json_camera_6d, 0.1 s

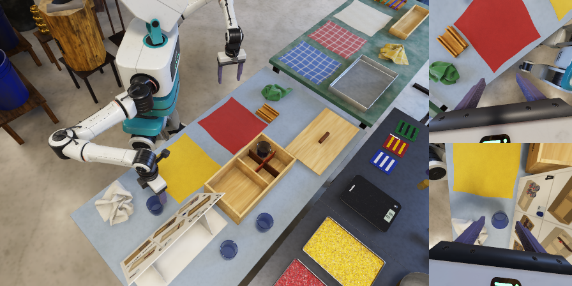R -230 194 1114, -4 54 84, 68 63 -37, 88. L 75 -329 1461, -4 55 84, -97 19 -17, 88. Base. Camera 1211, 4 -54 -84
{"right": {"position": [-0.230, 0.194, 1.114], "rotation": [0.733, -0.560, 0.387, 0.679, 0.632, -0.373], "gripper": 0.088}, "left": {"position": [0.075, -0.329, 1.461], "rotation": [0.255, 0.815, -0.520, -0.966, 0.194, -0.170], "gripper": 0.088}, "base": [0.000, 0.000, 0.000]}

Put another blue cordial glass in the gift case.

{"right": {"position": [-0.245, 0.214, 1.121], "rotation": [0.813, -0.473, 0.341, 0.582, 0.694, -0.424], "gripper": 0.088}, "left": {"position": [0.076, -0.329, 1.460], "rotation": [0.255, 0.815, -0.520, -0.966, 0.194, -0.170], "gripper": 0.088}, "base": [0.000, 0.000, 0.000]}
